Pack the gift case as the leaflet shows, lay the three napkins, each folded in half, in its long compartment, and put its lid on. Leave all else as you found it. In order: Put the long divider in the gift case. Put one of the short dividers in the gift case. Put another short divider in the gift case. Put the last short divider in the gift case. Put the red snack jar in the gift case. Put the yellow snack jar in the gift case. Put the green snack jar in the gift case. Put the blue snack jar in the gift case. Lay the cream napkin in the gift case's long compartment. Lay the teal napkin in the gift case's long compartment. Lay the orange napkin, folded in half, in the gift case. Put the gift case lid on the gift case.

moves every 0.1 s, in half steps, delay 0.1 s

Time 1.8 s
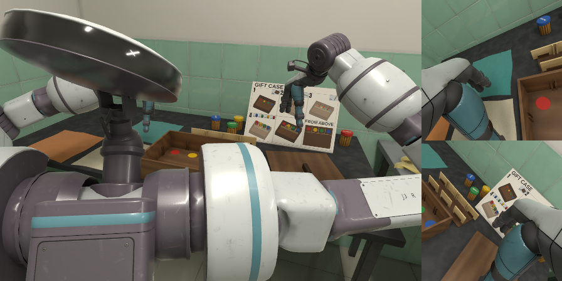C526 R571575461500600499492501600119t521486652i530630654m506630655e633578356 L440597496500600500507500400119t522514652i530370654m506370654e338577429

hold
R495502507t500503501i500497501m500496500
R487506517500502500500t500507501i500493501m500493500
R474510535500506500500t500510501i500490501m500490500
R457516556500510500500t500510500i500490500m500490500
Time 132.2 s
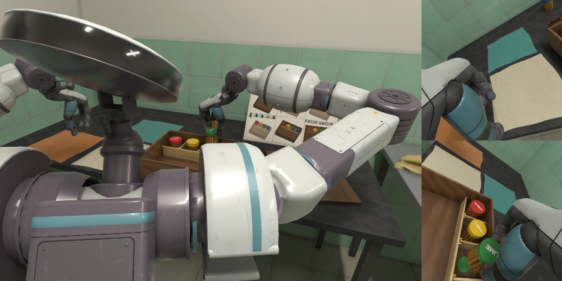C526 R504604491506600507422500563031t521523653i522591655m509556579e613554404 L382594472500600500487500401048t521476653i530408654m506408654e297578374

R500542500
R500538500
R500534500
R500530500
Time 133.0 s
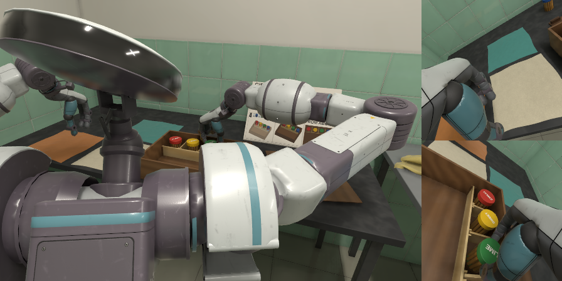C526 R503618491505600506422500563031t521523653i522591655m509556579e613559405 L382594472500600500487500401048t521476653i530408654m506408654e297578374

R500508500
R500504500
hold
Rt502514498i502487498
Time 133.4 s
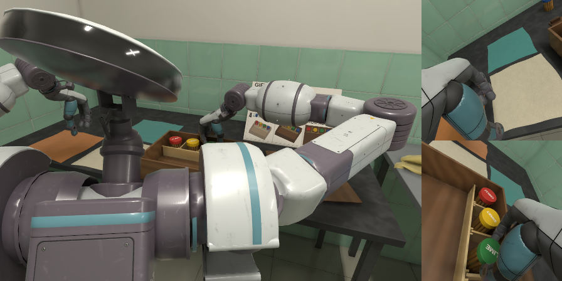C526 R503619491505600506422500563031t521523653i522591655m509556579e614559405 L382594472500600500487500401048t521476653i530408654m506408654e297578374

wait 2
Rt501507499i501493499
Rt499500500i499500500
Rt500499500i500501500
Ri500501500
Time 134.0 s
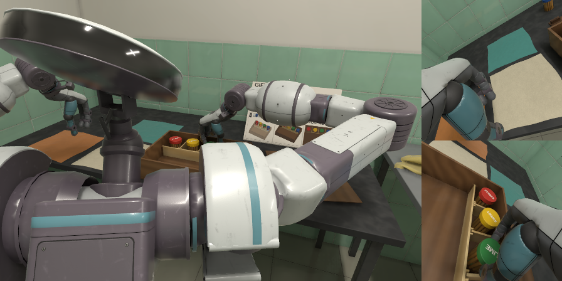C526 R503620491505600506422500563032t521521653i522592655m509556579e614559405 L382594472500600500487500401048t521476653i530408654m506408654e297578374

Rt500499500i500501500
Ri500501500
Rt500497500i500503500
hold
Rt500499500m500499503
Ri500501500m500499507
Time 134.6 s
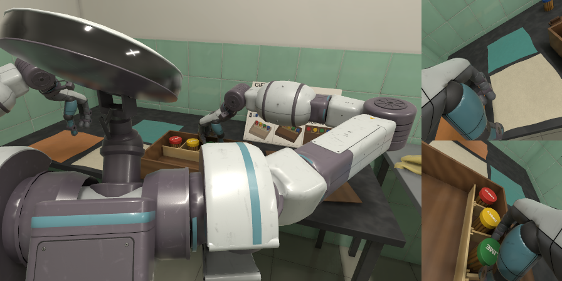C526 R503620491505600506422500563037t521518653i522596655m509556579e614559405 L382594472500600500487500401048t521476653i530408654m506408654e297578374

Rm500500507
Rm500500508
Rm500500507
Rm500499505
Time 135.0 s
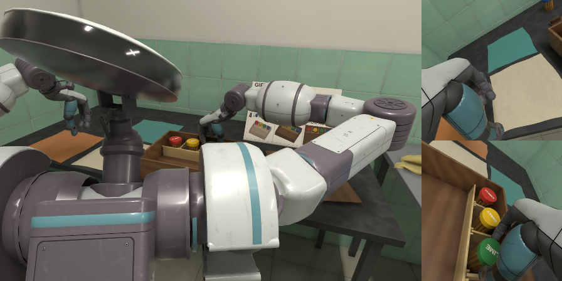C526 R503620491505600506422500563037t521519653i522596655m509555588e614559405 L382594472500600500487500401048t521476653i530408654m506408654e297578374

Rm500499503
R500498500
R500494500
R500488500
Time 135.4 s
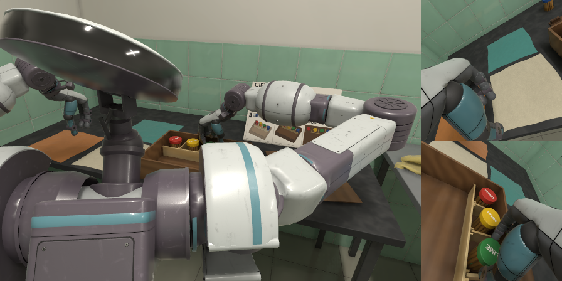C526 R503620491505600506422500563036t521519653i522596655m509554593e614559405 L382594472500600500487500401048t521476653i530408654m506408654e297578374

R500482500
R500476500
R500470500
R500462500
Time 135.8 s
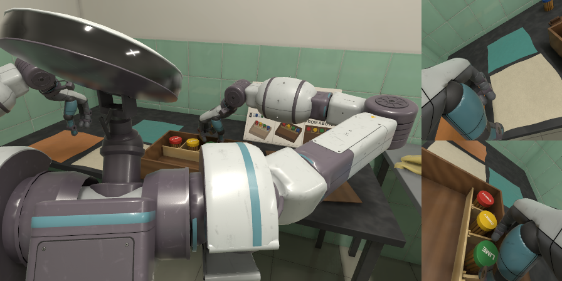C526 R503615491505600506422500563036t521519653i522596655m509554593e613558405 L382594472500600500487500401048t521476653i530408654m506408654e297578374

R500452500
R498444502500504500500t500497500i500504500
R499436504498512502500t500494500i500507500e492480503
R497430509497520505500t500491500i500510500e492478503
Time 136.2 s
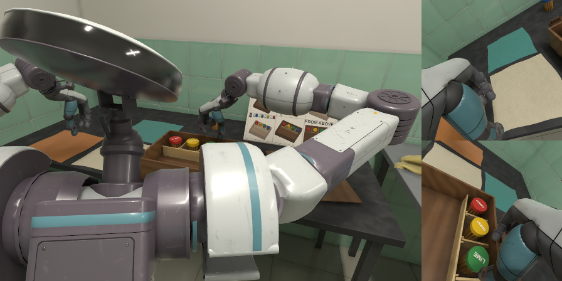C526 R503605491505600506423500564039t521517653i522599655m509554593e613554404 L382594472500600500487500401048t521476653i530408654m506408654e297578374

R498428511495524505500e489474506
R498434511496522503500e489472506
R497448507498518502500
R497468505498510502500
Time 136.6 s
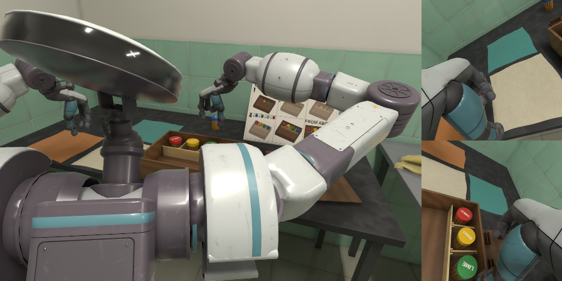C526 R503591493503600503434500575051t521510653i521607655m509554593e611550405 L382594472500600500487500401048t521476653i530408654m506408654e297578374

hold
hold
hold
hold
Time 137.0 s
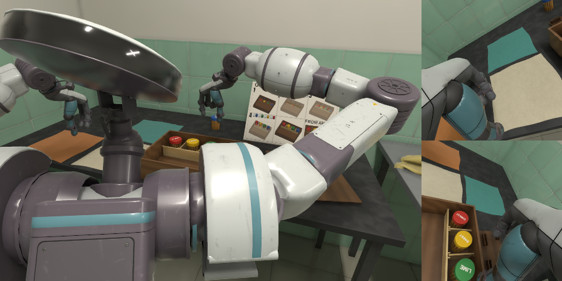C526 R502589493503600502436500577051t521510653i521607655m509554593e610547406 L382594472500600500487500401048t521476653i530408654m506408654e297578374

hold
R502500500500502500500
R504500499
R506498499500502500500
R508498501498504500500
R510498500498506502500
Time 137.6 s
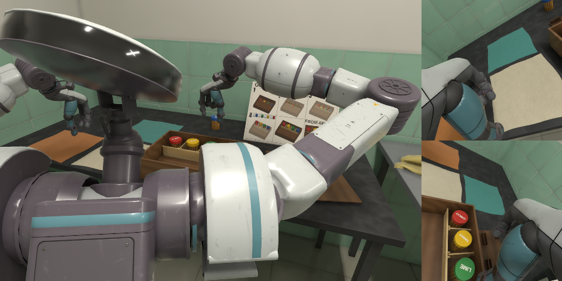C526 R503589493503600502437500578051t521510653i521607655m509554593e611548405 L382594472500600500487500401048t521476653i530408654m506408654e297578374

R512498500498506502500e504496491
R514496498498506502500e506490487
R516494497496508503500e506490487
R518496499496510503500e506492487
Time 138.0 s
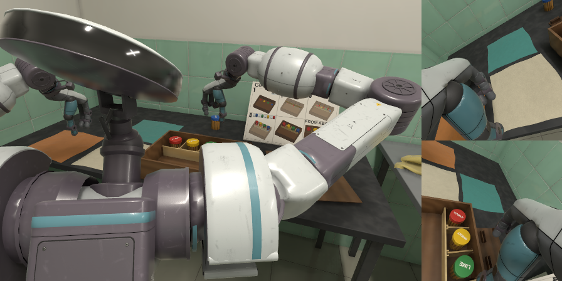C526 R506588493501600501440500580051t521510653i521607655m509554593e612547403 L382594472500600500487500401048t521476653i530408654m506408654e297578374

R520496498496510503500e506494487
R524496498497512505500e512494477
R526494497497514505500e512494477
R528494497495514505500e510490478
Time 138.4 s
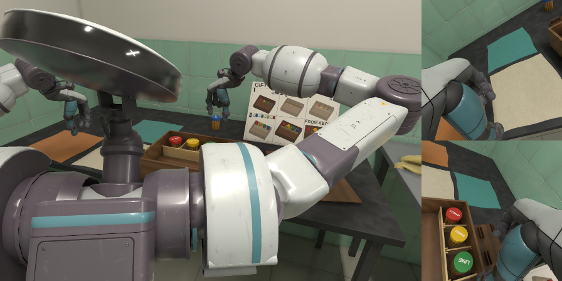C526 R509587492499600498447501584051t521510653i521607655m509554593e613545400 L382594472500600500487500401048t521476653i530408654m506408654e297578374

R528494497495514505500e510492478
R530494497495516507500e513494473
R531494494495516507500e513498473
R533492494495518507500e513494471
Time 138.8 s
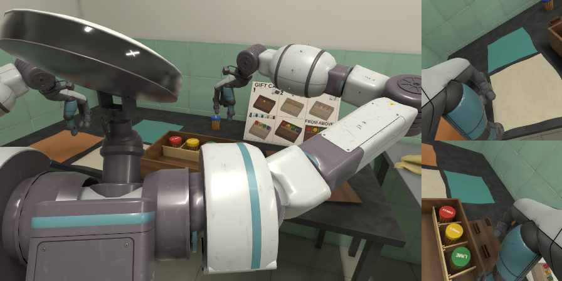C526 R515586492494600495456502590051t521510653i521607655m509554593e616544395 L382594472500600500487500401048t521476653i530408654m506408654e297578374

R535494494494520509500e515496469
R537494493494520509500e514494467
R537496493494520509500e515500469
R537494493494520511500e514500467
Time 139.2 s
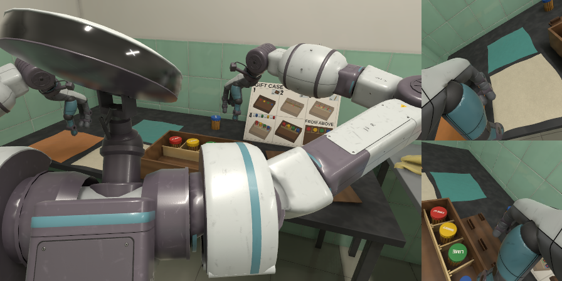C526 R522585490487599492468503595051t521510653i521607655m509554593e619543389 L382594472500600500487500401048t521476653i530408654m506408654e297578374

R539494493492522514500e516504465
R539494491492522514500e516506465
R539496491492522514500e516508465
R537496491492524514500e516508465
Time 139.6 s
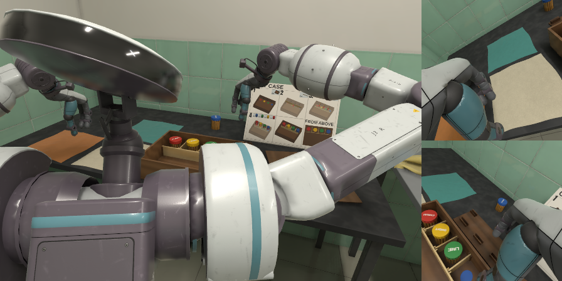C526 R529584489477597490483506598051t521510653i521607655m509554593e622544381 L382594472500600500487500401048t521476653i530408654m506408654e297578374

R537498489491524516500e516512465
R537500489491524518500e516512463
R537500489491524518500e514514465
R535500490491524518500e514516465
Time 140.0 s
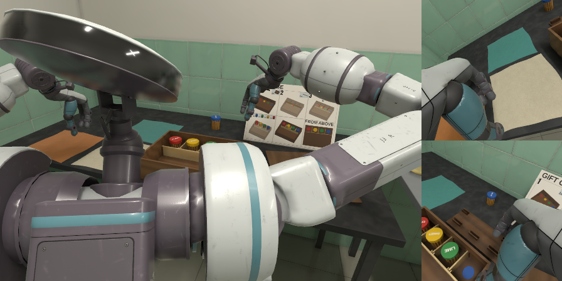C526 R536583486464593489498511599051t521510653i521607655m509554593e625547374 L382594472500600500487500401048t521476653i530408654m506408654e297578374

R533502490489524520500e513520469
R531504490490524522500e514524467
R528504489490524522500e513526469
R526506489488524523500e513528469
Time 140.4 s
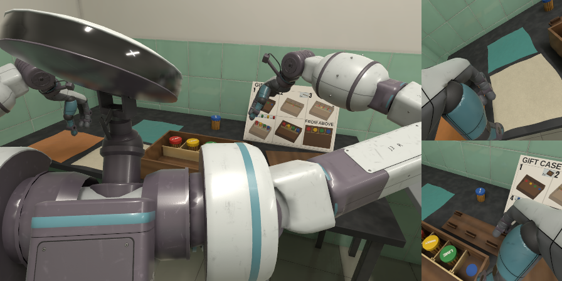C526 R543583485449585490513519597051t521510653i521607655m509554593e628551367 L382594472500600500487500401048t521476653i530408654m506408654e297578374

R525508489488524523500e511530472
R521508492488524524500e510532476
R517510495488522524500e510536478
R515512495488520524500e509536480
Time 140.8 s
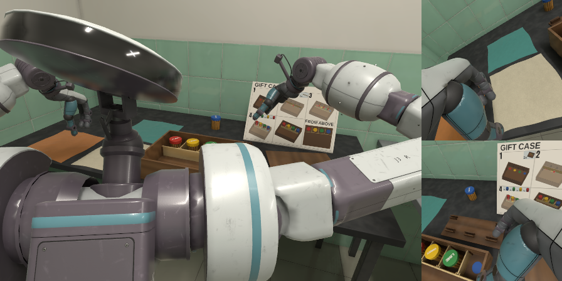C526 R547584483434575494526530592051t521510653i521607655m509554593e631557361 L382594472500600500487500401048t521476653i530408654m506408654e297578374

R514514498490518522500e507542484
R510512500491516520500e506544489
R511516502493512518500e503542491
R509518506496510513500e503540495
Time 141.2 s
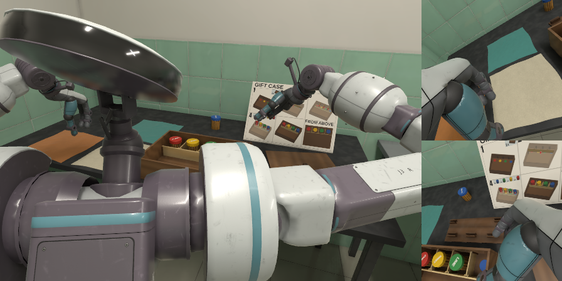C526 R549586482422563499532542585051t521510653i521607655m509554593e632566358 L382594472500600500487500401048t521476653i530408654m506408654e297578374

R508520511501506508500
R506524513505502505500e500544502
R505524517508500501500e499548506 Le500502500
R504524520509498496500e497550515
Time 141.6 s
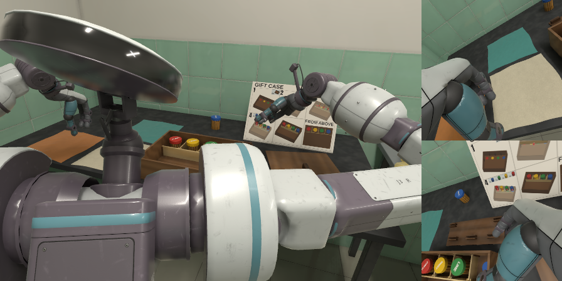C526 R551589484418557502533544584051t521510653i522607655m509554593e633575357 L382594472500600500487500401048t521476653i530408654m506408654e297578374

R498522525513496494500e495552519
R495530529515494491500e494552523 Le500496498
R492526532517492491500e492546524
R485520531516492489500e491538528
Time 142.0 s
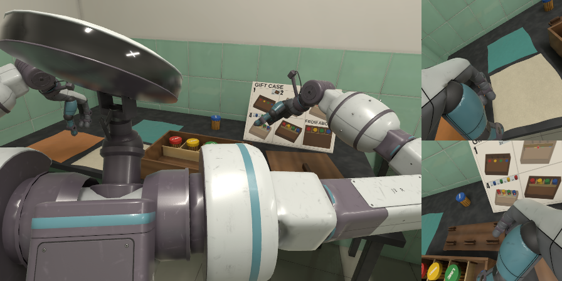C526 R551595489420559505532536588051t521509653i522607655m509554593e632585361 L382594472500600500487500401048t521476653i530408654m506408654e297578374

R479520530516492489500e489538530
R475516531516490489500e489534530
R471516532516490487500e486532537
R465514533516490487500e483528544
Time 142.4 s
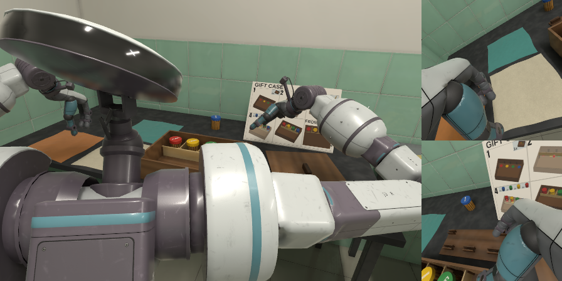C526 R547599495424565507528523593051t521509653i522607655m509554593e630593367 L382594472500600500487500401048t521476653i530408654m506408654e297578374

R459510534518488487500e482524546
R457506534518488487500e481522544
R455502534518488485500e482516546
R451500533518488485500e480510548
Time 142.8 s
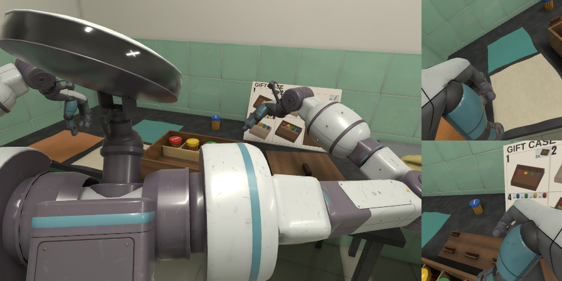C526 R540601502430571509521509597051t521509653i522607655m509554593e626599376 L382594472500600500487500401048t521476653i530408654m506408654e297578374

R447498534518488485500e480508548
R447494532518488485500e478504549
R444492530519486482500e477502551
R444488530519486482500e477498551
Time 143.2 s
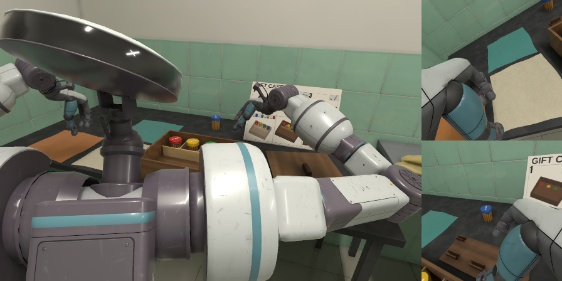C526 R530601509437577511512495599051t521509653i522607655m509554593e622600387 L382594472500600500487500401048t521476653i530408654m506408654e297578374

R442486529519488482500e476496549
R442482527519488482500e476492549
R441480525519488482500e476486547
R443482524519488482500e476484547
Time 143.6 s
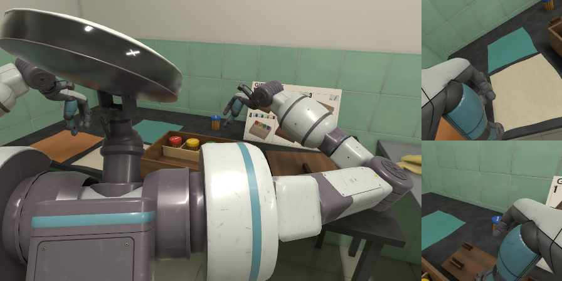C526 R518599516447583517501481598051t521509653i522607655m509554593e617599397 L382594472500600500487500401048t521476653i530408654m506408654e297578374

R443478522519488482500e476480545
R445478520517488481500e474480545
R445474520517488481500e475474543
R447476520517490481500e475476541
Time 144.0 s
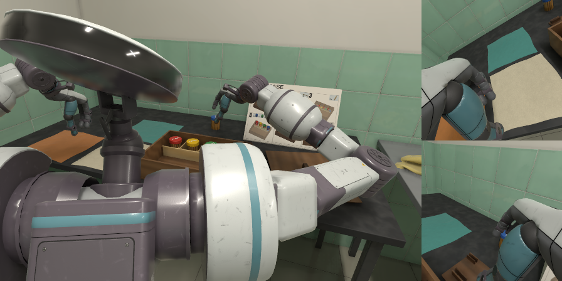C526 R507595520456587523489469595051t521509653i522607655m509554593e611596407 L382594472500600500487500401048t521476653i530408654m506408654e297578374

R449478519517490483500e473474541
R453476521515492483500e473476539
R459480522513494481500e474472537
R464480525511498482500e469468540
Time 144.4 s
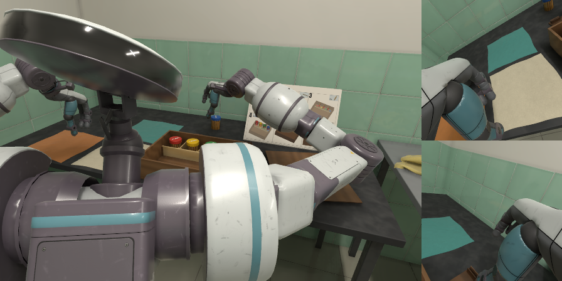C526 R497590525466589530478461589051t521509653i522607655m509554593e606590416 L382594472500600500487500401048t521476653i530408654m506408654e297578374

R469484530505500483500e467468541
R476486537501504486500e461470544
R485492543496510487500e459470544
R494496546492516487500e455470545
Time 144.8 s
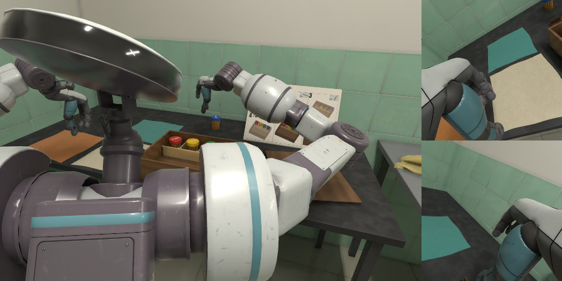C526 R491587531477591534473460588051t521509653i522607655m509554593e599584424 L382594472500600500487500401048t521476653i530408654m506408654e297578374

R502500544488520488500e456472540
R507502541484522491500e456476538
R513504536483522495500e459480534
R514506532483522495500
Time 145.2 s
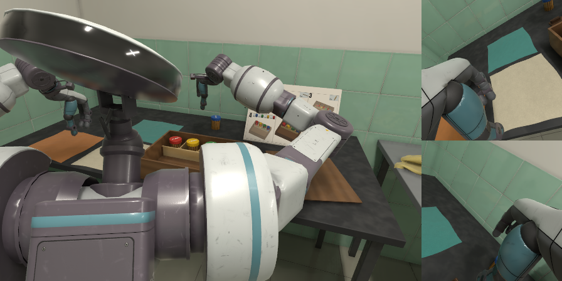C526 R491587540488595528481470593051t521509653i522607655m509554593e590578432 L382594472500600500487500401048t521476653i530408654m506408654e297578374

R513506528485522495500
R512506522485522495500
R509504519485520497500
R509502515485518497500
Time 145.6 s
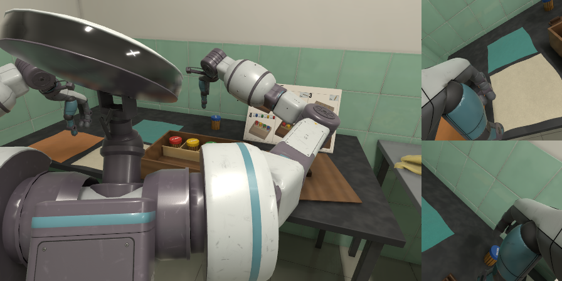C526 R494588546495598518495482598051t521509653i522607655m509554593e583575438 L382594472500600500487500401048t521476653i530408654m506408654e297578374

R508504513487516496500
R508502509489514496500
R505500507491512497500
R505500505491510497500
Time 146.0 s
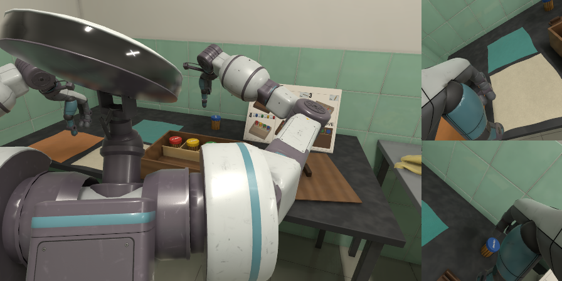C526 R496589548498600509507491599051t521509653i522607655m509554593e577573442 L382594472500600500487500401048t521476653i530408654m506408654e297578374

R503500504493508497500
R503500504495508497500
R502500502496506499500
hold
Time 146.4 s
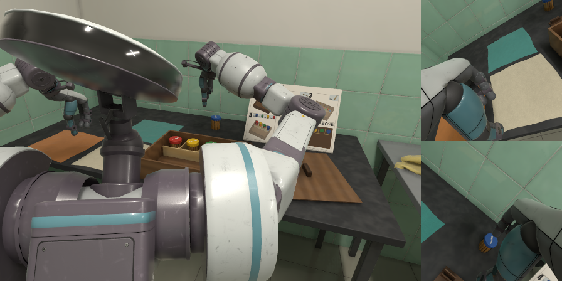C526 R497589549500600504513496599051t521509653i522607655m509554593e573571444 L382594472500600500487500401048t521476653i530408654m506408654e297578374

R500500500498502500500
R500500500
hold
hold
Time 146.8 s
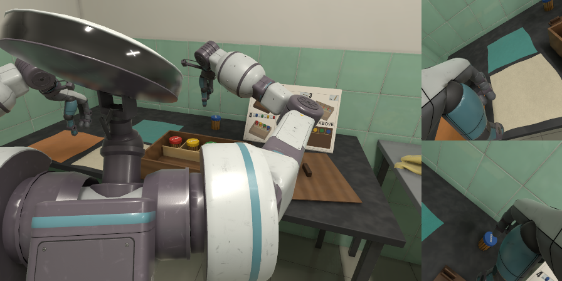C526 R497589549500600502515498599051t521509653i522607655m509554593e572571444 L382594472500600500487500401048t521476653i530408654m506408654e297578374

R503502508
R507506515500502500500
R513514528500504500500
R520520541500506500500
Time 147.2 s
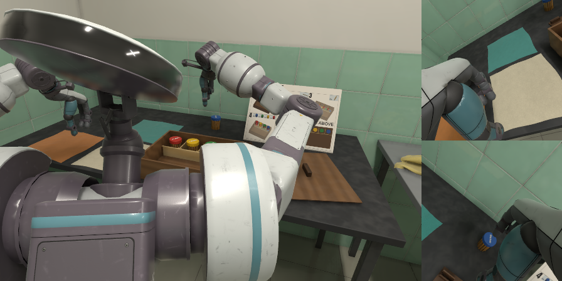C526 R498590551500600502516498599051t521509653i522607655m509554593e572571445 L382594472500600500487500401048t521476653i530408654m506408654e297578374

R526526556502510500500
R530530566502510500500
R530532568502510498500e468502516
R530532564502510498500e466502516
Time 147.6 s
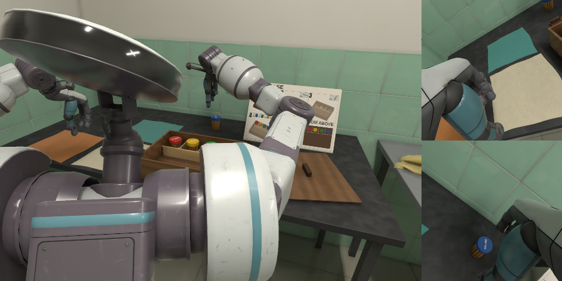C526 R504595562500600502522498598051t521509653i522607655m509554593e567572447 L382594472500600500487500401048t521476653i530408654m506408654e297578374

R526532554502510500500e472502513
R523536547502508500500e475510511
R517536538502506500500
R514536530502506500500
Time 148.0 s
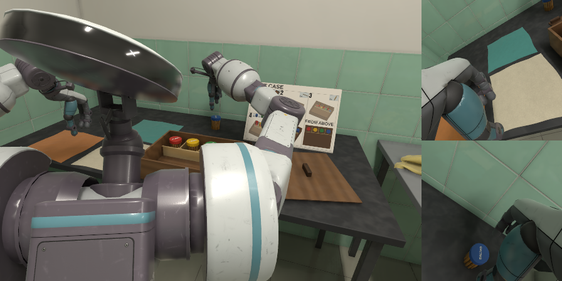C526 R509602573501600502528498596051t521509653i522607655m509554593e561573450 L382594472500600500487500401048t521476653i530408654m506408654e297578374

R510532523502506500500
R507528519
R506520513
R506512509502502500500
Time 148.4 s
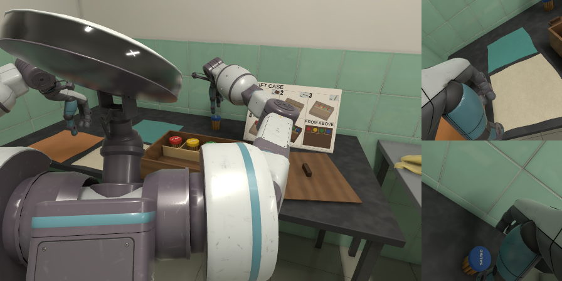C526 R511608578501600502531497595051t521509653i522607655m509554593e557576452 L382594472500600500487500401048t521476653i530408654m506408654e297578374

R503504504
hold
hold
R500504500
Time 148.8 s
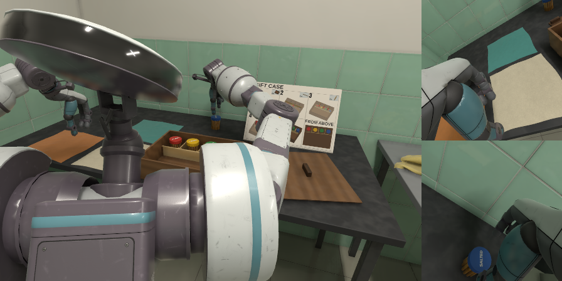C526 R511609579501600503532497595051t521509653i522607655m509554593e557577452 L382594472500600500487500401048t521476653i530408654m506408654e297578374

R500512500
R498520502
R498524502
R500526500
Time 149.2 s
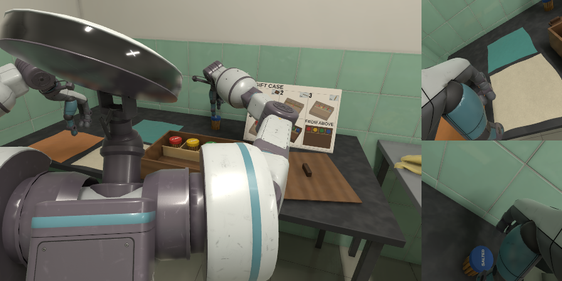C526 R511612579501600503531497595051t521509653i522607655m509554593e557578452 L382594472500600500487500401048t521476653i530408654m506408654e296578374

R500526500
R500526500
R500524500
R500522500e504500499
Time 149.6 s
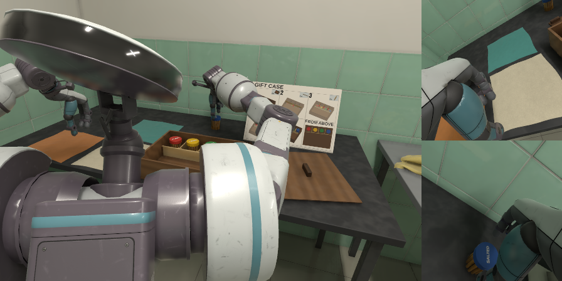C526 R511617579501600503532497595051t521509653i522607655m509554593e557581451 L382594472500600500487500401048t521476653i530408654m506408654e296578374

R500520500e500502502
R500516500
R500514500
hold
